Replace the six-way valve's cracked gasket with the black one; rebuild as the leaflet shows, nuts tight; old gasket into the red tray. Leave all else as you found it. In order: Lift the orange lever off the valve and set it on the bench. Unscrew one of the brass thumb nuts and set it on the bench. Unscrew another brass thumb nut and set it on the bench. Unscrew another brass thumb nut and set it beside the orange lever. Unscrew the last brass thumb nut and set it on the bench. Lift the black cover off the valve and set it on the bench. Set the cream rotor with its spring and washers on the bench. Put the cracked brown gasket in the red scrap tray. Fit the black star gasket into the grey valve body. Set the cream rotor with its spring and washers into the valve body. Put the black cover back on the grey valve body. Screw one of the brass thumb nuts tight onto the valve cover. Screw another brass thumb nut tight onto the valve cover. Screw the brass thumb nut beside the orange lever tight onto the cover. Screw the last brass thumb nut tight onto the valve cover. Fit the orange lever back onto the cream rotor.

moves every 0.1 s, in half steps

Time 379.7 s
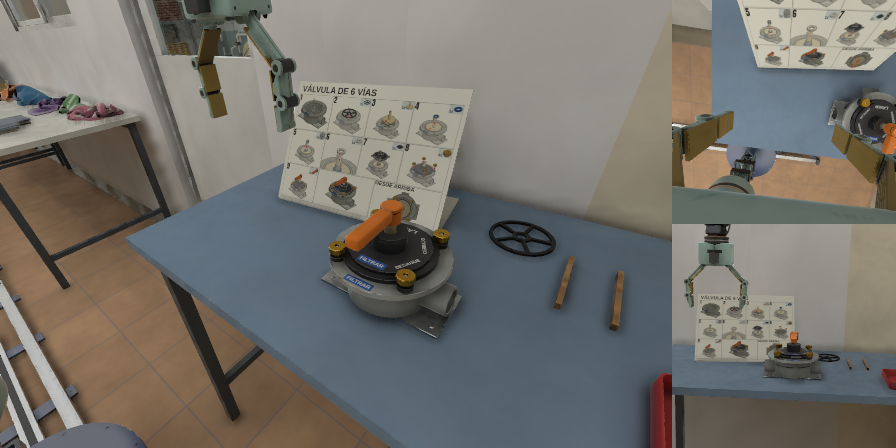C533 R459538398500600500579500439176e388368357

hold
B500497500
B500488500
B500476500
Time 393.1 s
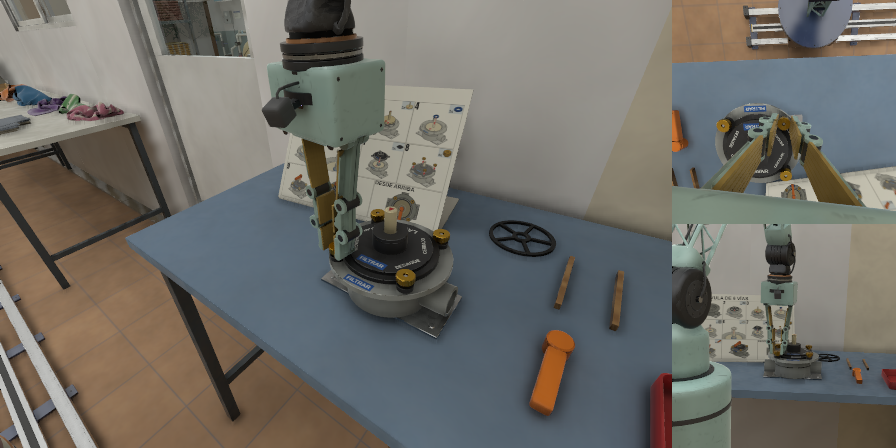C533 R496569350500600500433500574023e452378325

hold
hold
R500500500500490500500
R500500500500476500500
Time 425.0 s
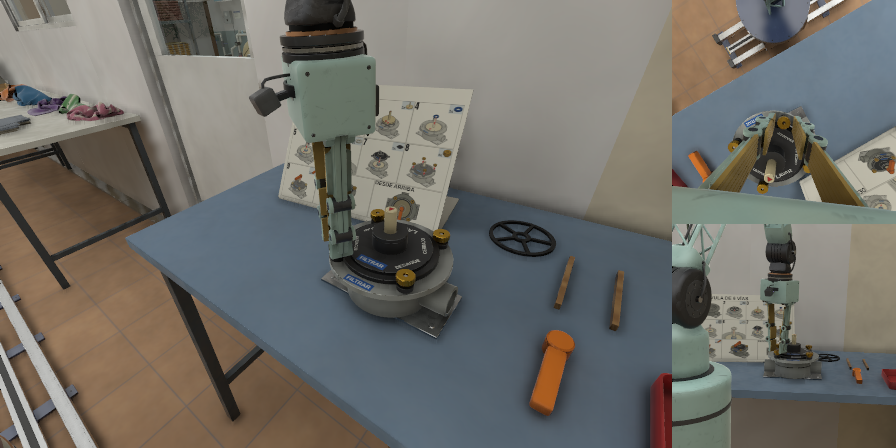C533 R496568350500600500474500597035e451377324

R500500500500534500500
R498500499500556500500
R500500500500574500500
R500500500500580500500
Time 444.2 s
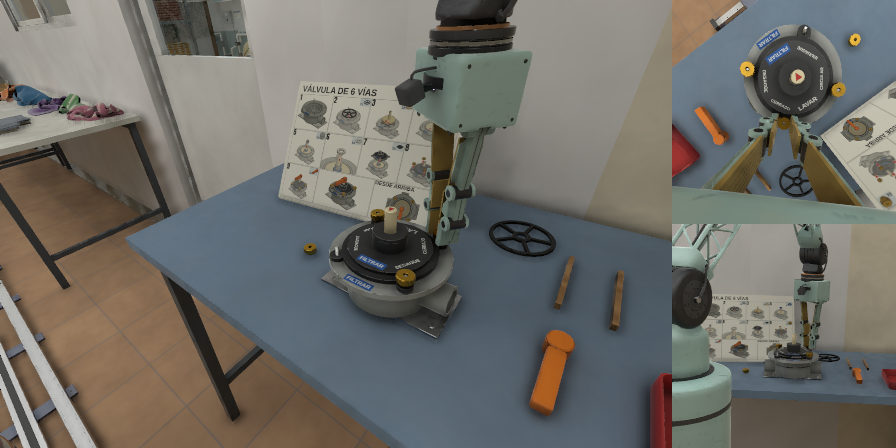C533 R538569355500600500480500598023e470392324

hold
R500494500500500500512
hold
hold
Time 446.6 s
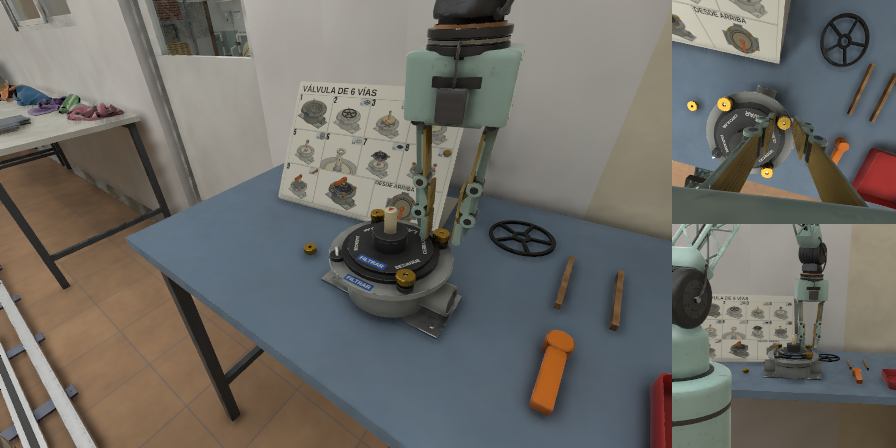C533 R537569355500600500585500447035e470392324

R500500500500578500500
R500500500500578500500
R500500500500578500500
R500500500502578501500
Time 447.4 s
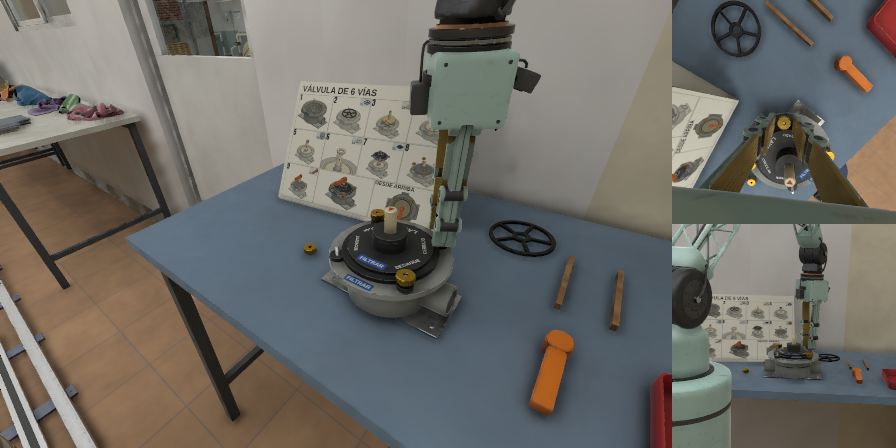C533 R537569355500600500480500402035e470392324

R500502500500580500500
R499500502500580500500
R500500500500578500500
R500500500500578500500
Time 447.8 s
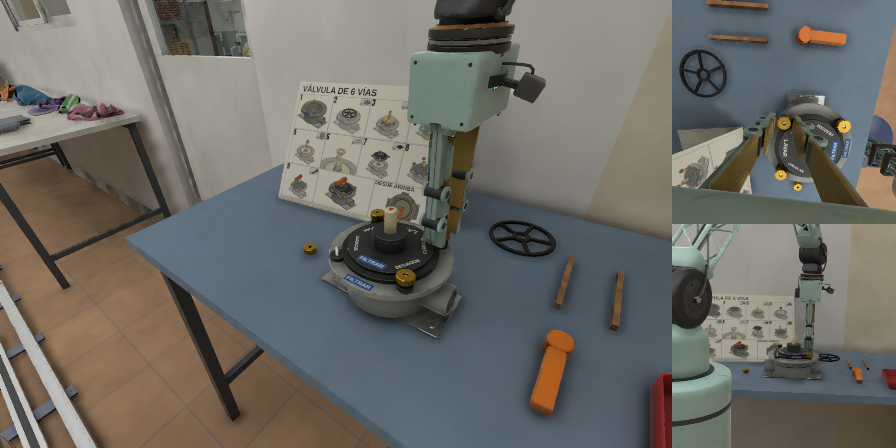C533 R537569355500600500427500432035e470392324

R500502500500578500500
R500500500500580500500
R500500500500580500500
R500500500500578500500
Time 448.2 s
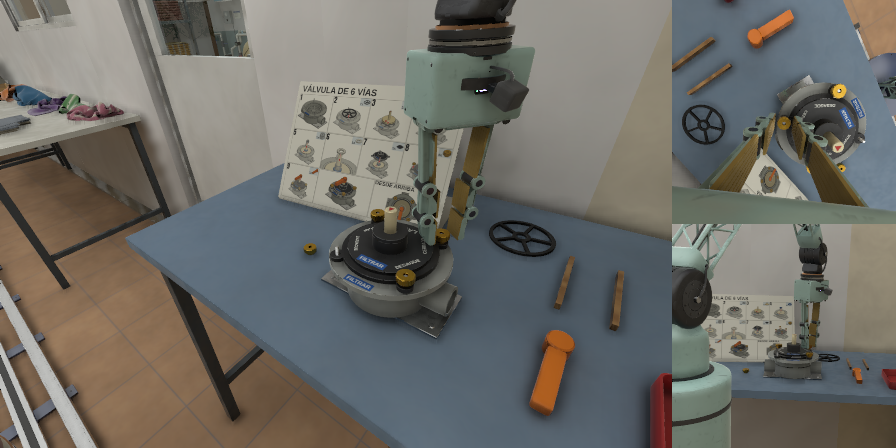C533 R538569355500600500401500486035e470392324

R500500500500578500500
R500500500500580500500
R500500500500570500500
R500500500500552500500
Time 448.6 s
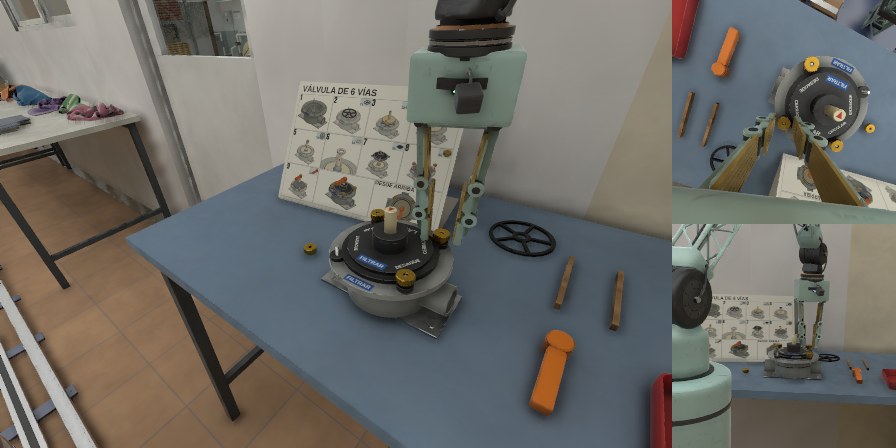C533 R538569355500600500409500542035e470392324

R500500500500530500477
R500500500500512500500
hold
hold
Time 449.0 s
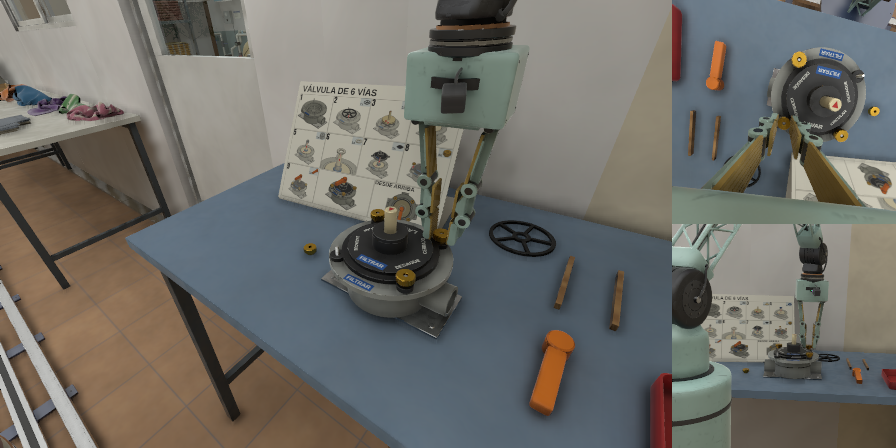C533 R538569355500600500416500555023e470392324

hold
hold
R500500500500494500500
R500500500500480500500
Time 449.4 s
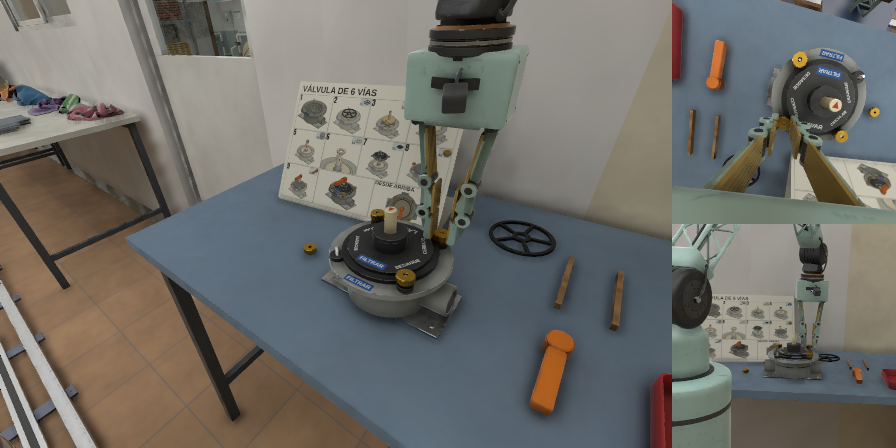C533 R538569355500600500415500553022e470392324

R500500500500462500500
R500500500500440500500
R500500500500426500500
R500500500500422500500
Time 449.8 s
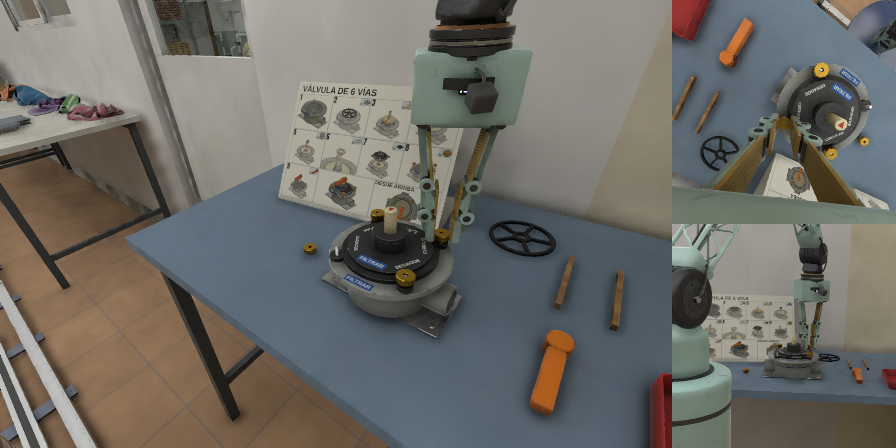C533 R538569355500600500401500514022e470392324

R500500500500422500500
R500500500500420500500
R500500500500420500500
R500500500500420500500
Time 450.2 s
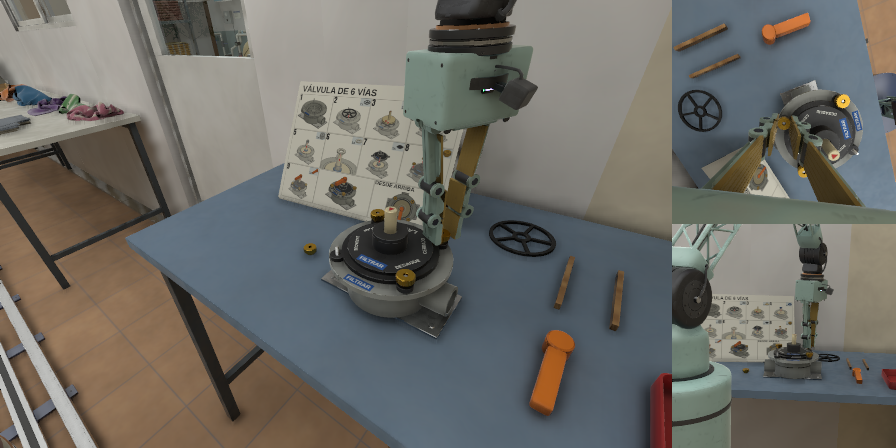C533 R538569355500600500411500455022e470392324

R500498500500422500500
R500498500500422500500
R500498500500420500500
R500498500500420500500
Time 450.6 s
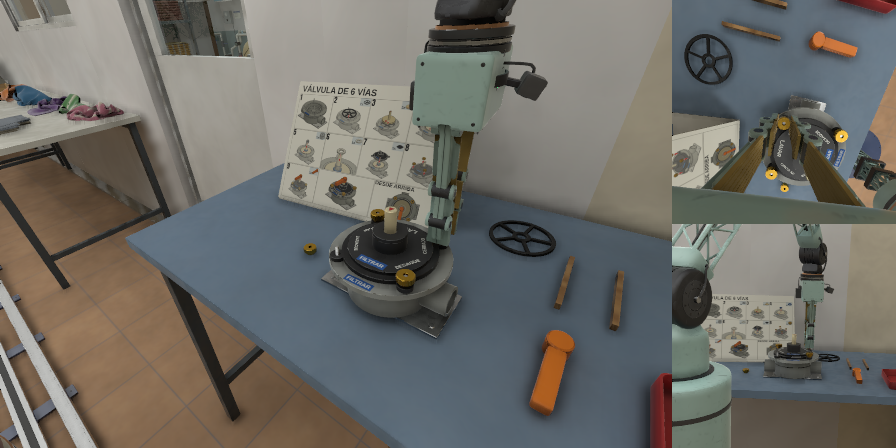C533 R538569355500600500453500412022e470392324

R500498500500420500500
R500498500500422500500
R500498500500422500500
R500498500500420500500
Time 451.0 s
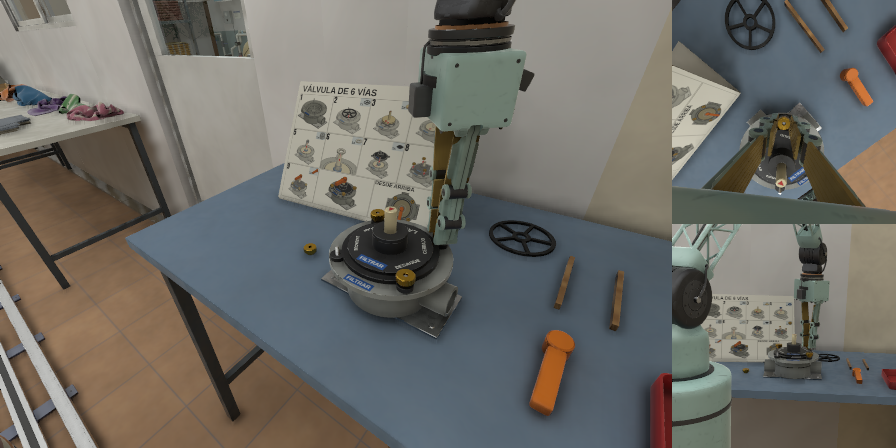C533 R538569355500600500511500401022e470392324

R500498500500420500500
R500498500500422500500
R500498500500422500500
R500498500500420500500
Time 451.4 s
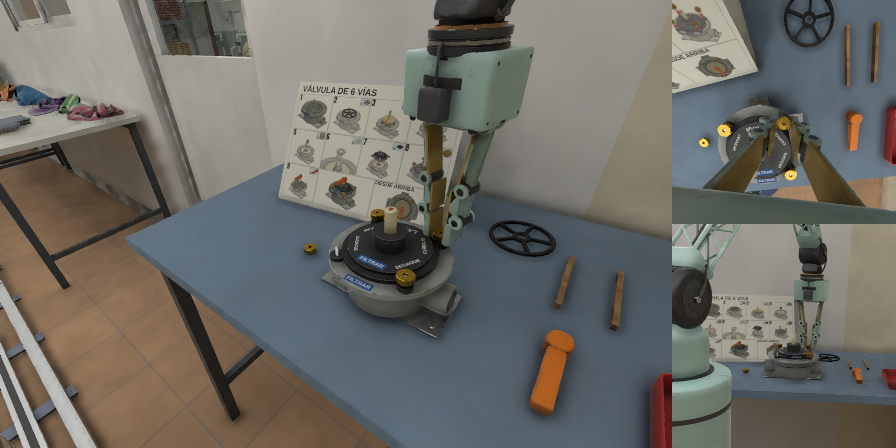C533 R538569355500600500566500425022e470392324

R500496500500420500500
R500496500499422502500
R500496500499422502500
R500496500500420500500
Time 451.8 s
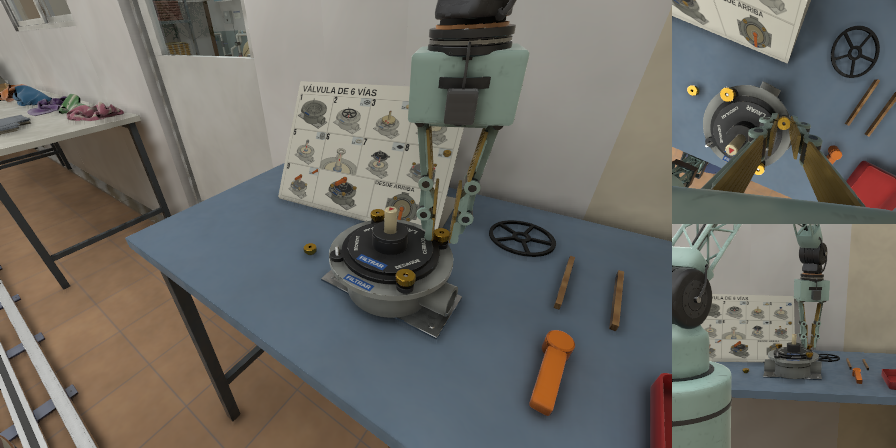C533 R538569355500600499597500476022e470392324

R500496500501420498500
R500496500500420500500
R500496500500420500500
R500496500500422500500
